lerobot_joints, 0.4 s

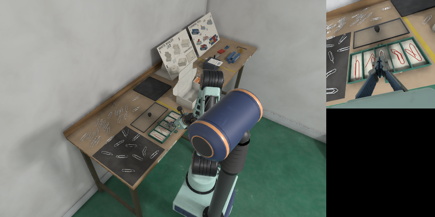R joints 69 38 7 132 115 36 11, 385 -333 45, 70 -10 -71, -14 -99 0, 0. Torso joints 381. Base. Camera -94 554 1186, 36 -62 -70, -87 -49 -2
{"j1.pos": 69.4, "j2.pos": 37.8, "j3.pos": 7.2, "j4.pos": 131.7, "j5.pos": 115.4, "j6.pos": 35.9, "j7.pos": 11.0, "grip.pos": 0, "t1.pos": 381.4, "forward.pos": 0.0, "left.pos": 0.0, "turn_left.pos": 0.0}

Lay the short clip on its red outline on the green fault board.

{"j1.pos": 69.8, "j2.pos": 39.5, "j3.pos": 7.6, "j4.pos": 131.4, "j5.pos": 116.9, "j6.pos": 36.2, "j7.pos": 8.7, "grip.pos": 0, "t1.pos": 381.5, "forward.pos": -0.1, "left.pos": -0.2, "turn_left.pos": 0.0}
